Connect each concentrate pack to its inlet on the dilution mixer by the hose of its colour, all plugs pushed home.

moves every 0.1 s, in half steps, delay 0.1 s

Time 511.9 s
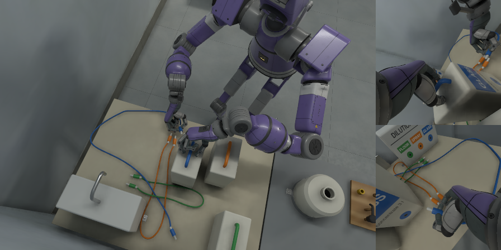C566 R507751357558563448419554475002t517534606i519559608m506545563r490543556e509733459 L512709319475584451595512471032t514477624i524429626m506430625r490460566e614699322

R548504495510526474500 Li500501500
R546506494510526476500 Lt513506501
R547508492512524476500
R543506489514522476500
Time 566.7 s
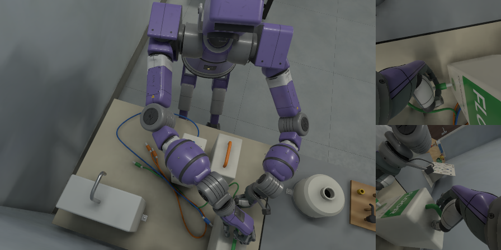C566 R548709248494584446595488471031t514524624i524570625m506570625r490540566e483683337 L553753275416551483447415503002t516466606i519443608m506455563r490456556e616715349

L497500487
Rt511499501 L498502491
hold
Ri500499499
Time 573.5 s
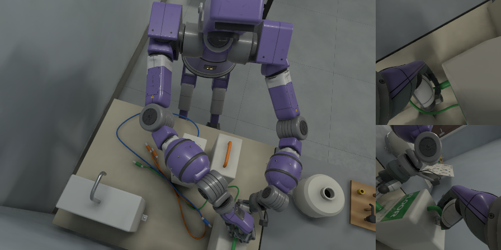C566 R549710249496583444594485471015t513537622i520567624m506566625r490540564e482686337 L554752274416554509448416514000t517462606i519446608m507456565r490459558e610709342

hold
R496524499505500503500 L498502491500500500500m500499499r500499499
R500504500502500500500 L499502496t503482488i504518487m500499502r500500502
R500498502500500500500 L502500498t502496497i501502496m500500506r500501505
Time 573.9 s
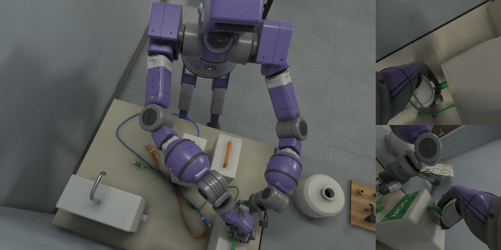C566 R549709249496583444594484471017t513534623i522566625m506566625r490540564e482686337 L554752274416554509448416514000t517462606i519446608m507456563r490458557e611710342

R499492504t502491501i502503500m500503500 L506498499t501508500i499489499m500501509r500502508
R498482510t502493501i501502500m500502500r500500502 L515492499t500511501i498487500r500502507
R501470515t501493500i501503500m500503500 L526484502t500512502i498487501m500500505r500501505
R501460521t500497500 L533476508498502498500t500506501i499495501m500500503
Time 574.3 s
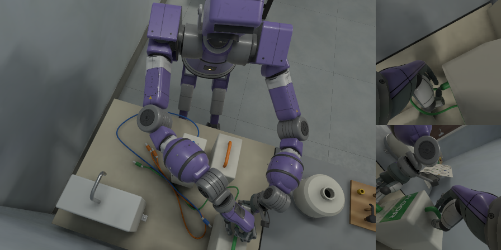C566 R548706251496583444594484471029t515525624i524569625m506568625r490540566e480685337 L556750274416554509448416514011t517472607i517434608m507457572r490460565e613709343

R500452527e480478497 L538468513495502497500t500501500
R495452532500506500500e474476498 L539460517489504493500t500498499i500501500
R490456535502510500500 L536456521482508490500
R482462535500516500500 L530450521475512484500i500501500
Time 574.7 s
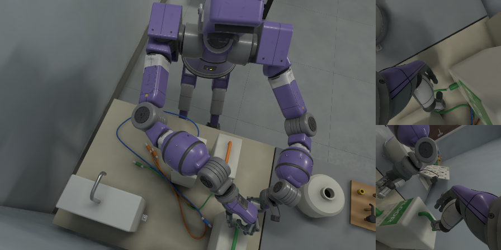C566 R548696257494583444593485467031t515524624i524570625m506570625r490540566e475681337 L564743277419558507444420522012t517473607i517433608m507457574r490460566e621706346

R473468537500522500500 L526450520471512483500
R463476537500530500500 L524450520470514481500
R460482538502532500500 L524450520470514481500
R464488533502530500500 L522448519470514481500e544472524
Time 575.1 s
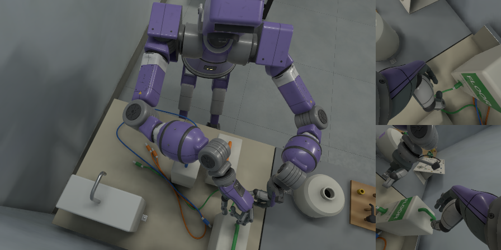C566 R541691265484583446585484450031t515524624i524570625m506570625r490540566e468680338 L570732281428570501438435544011t517472606i517434608m507457574r490460566e630703352

R469490528500526500500 L524448520468514480500
R477492519500518500500 L524450520469514483500
R485496513500512500500 L522450519469514483500
L522452519470512481500
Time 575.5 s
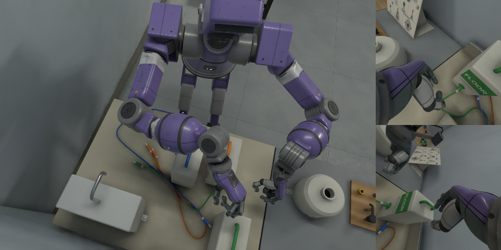C566 R535689269477583449577484438031t515524624i524570625m506570625r490540566e465680339 L575722284438578490435457563011t517472606i517434608m507457574r490460566e639697357

R498500502 L524452520468514480500
L524450520468514480500
L524452520469514483500
L521458517473512484500
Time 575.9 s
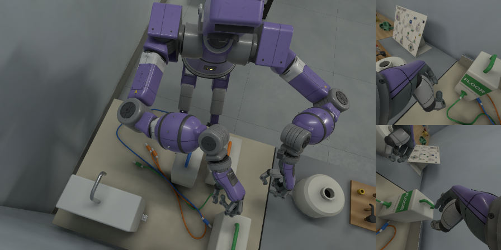C566 R535689270476583449577484438031t515524624i524570625m506570625r490540566e465680339 L581711288448582476438483577011t517472606i517434608m507457574r490460566e646691365

L517466514476510486500
L512474511482506490500
L508482508489504493500
L503490503495502497500
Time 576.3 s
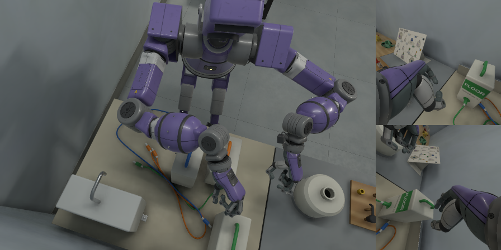C566 R535689270476583449577484438031t515524624i524570625m506570625r490540566e465680339 L584705290453582468441498581011t517472606i517434608m507457574r490460566e650687370

hold
hold
L500502500
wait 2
L502500502
hold
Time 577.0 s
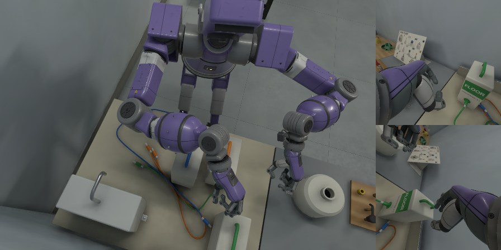C566 R535689270476583449577484438031t515524624i524570625m506570625r490540566e465680339 L584705290453582467442499581011t517472606i517434608m507457574r490460566e650686370

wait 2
L500500500
Rt500496501i499505501m500496498
Rt500486502i497517502m499484487
Rt500473501i495527501m499477470
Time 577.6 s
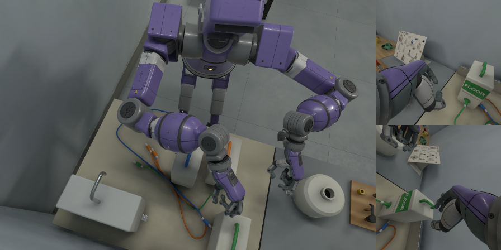C566 R535689270476583449577484438033t515522624i524573626m506567624r490540566e465680339 L584705291453582467442499581011t517472606i517434608m507457574r490460566e651686370

Rt500470498i493528498m500480460
Rt500477497i494519496m501489466
hold
Rm500498493
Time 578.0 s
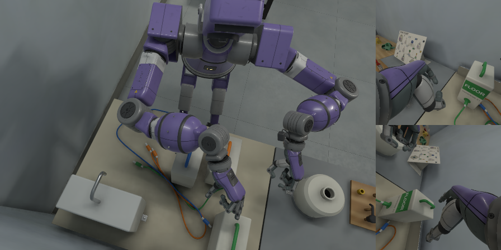C566 R535689270476583449577484438068t515490624i516603624m506544581r490540566e465680339 L584705291453582467442499581011t517472606i517434608m507457574r490460566e651686370

Ri499502500m500500495
hold
hold
hold
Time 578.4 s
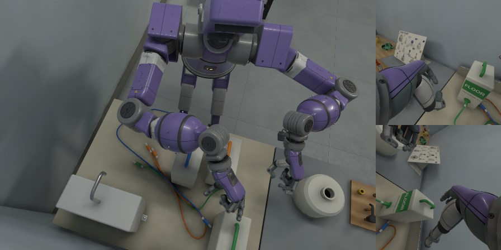C566 R535689270476583449577484438072t515488623i515606624m506543574r490540566e465680339 L584705291453582467442499581011t517472606i517434608m507457574r490460566e651686370

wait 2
B495502492
B485508476
R502498502500502500500 B474516457
B466521444
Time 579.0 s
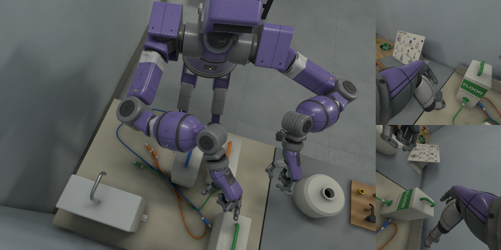C566 R530689273474583451574484434072t515488623i515606624m506543574r490540566e464680348 L580705291452582470445499584011t517472606i517434608m507457574r490460566e650686368

B464523440
B466522443
B474516457
B485509475
